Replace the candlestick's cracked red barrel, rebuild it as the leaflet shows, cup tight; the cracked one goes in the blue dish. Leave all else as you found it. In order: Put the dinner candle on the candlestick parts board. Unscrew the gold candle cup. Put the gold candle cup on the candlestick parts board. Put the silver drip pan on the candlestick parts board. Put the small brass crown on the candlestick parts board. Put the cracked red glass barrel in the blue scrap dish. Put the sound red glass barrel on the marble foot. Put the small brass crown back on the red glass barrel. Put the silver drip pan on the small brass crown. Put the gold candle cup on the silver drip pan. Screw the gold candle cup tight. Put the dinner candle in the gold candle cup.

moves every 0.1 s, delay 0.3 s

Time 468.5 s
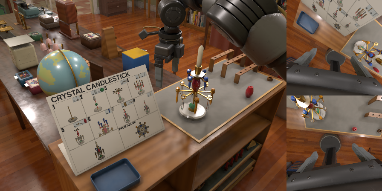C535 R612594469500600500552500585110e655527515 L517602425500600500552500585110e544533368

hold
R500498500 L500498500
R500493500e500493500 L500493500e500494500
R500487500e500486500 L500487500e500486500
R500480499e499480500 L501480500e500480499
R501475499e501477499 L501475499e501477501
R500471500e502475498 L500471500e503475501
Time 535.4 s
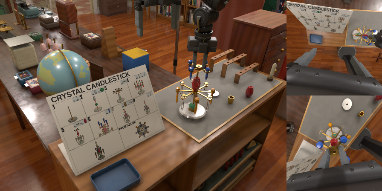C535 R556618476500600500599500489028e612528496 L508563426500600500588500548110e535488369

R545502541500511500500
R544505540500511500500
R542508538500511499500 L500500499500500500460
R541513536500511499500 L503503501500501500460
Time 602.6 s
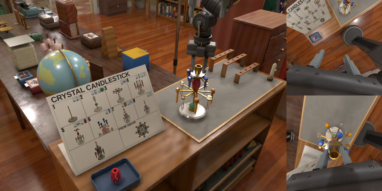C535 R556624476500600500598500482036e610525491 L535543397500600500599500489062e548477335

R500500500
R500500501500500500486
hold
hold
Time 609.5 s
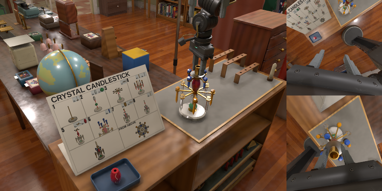C535 R556625476500600500466500594046e610536497 L535543397500600500599500489062e548477335

R500481500e502480496
R500473500e504473495
R506470503500502500500e509474502
R516471509500504500500e516473511
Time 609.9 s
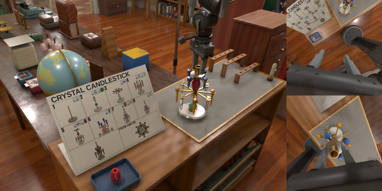C535 R556623476500600500466500594046e610535497 L535543397500600500599500489062e548477335

R529479518500508500500e525475524
R540491525500511500500e531485535
R547500528499512499500e535496541
R549503529499513499500e538500541
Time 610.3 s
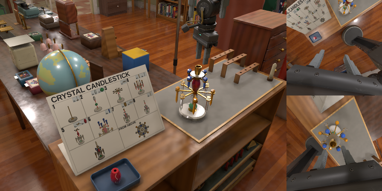C535 R560611478500600500470500595046e614524498 L535543397501600500599500489062e548477335

R548505529500513500500e539502538
R547506529500513500500e540502535
R546509527500513499500
R547511528500514499500
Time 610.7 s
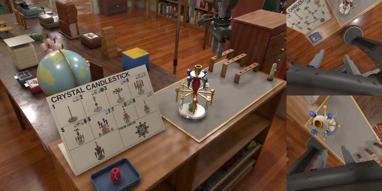C535 R579611489500600500487500599046e628520513 L535543397500600500599500489062e548477335

R547515528500514499500
R546516528500513500500
R546518527500513500500
R545517527500513500500e545513520
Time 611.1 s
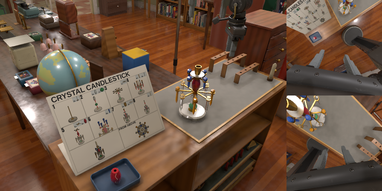C535 R598615500500600500506500600046e645522526 L535543397500600500599500489062e548476335

R545518527500513500500e546512517
R545517527500513500500
R546518527500513499500
R546518527500513499500
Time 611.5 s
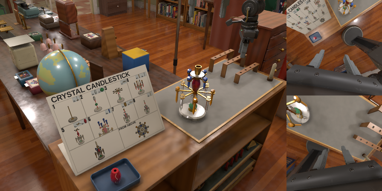C535 R616622511500600500524500597046e663528536 L535543397500600500599500489062e548477335

R545518527500513500500
R545518527500513500500
R545517527500513500500
R545517527500513500500
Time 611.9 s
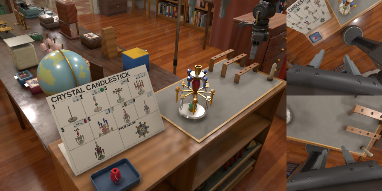C535 R635629521500600500542500591046e684534541 L535543397500600500599500489062e548477335

R545518527500513500500
R545518527500513500500
R545517527500513500500
R545517527501513499500
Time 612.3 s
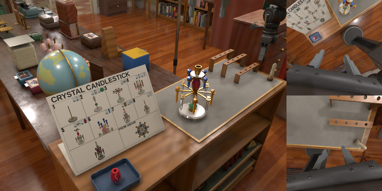C535 R653636532500600499558501582046e706542541 L535543397500600500599500489062e548477335

R543517525501513499500
R539516524501512500500
R532513519500510500500
R523508513500506500500
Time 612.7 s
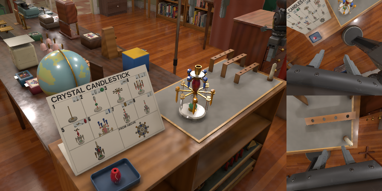C535 R672644543500600500572500570046e724548536 L535543397500600500599500489062e548477335

R512504507500503500500
hold
R500500501
hold
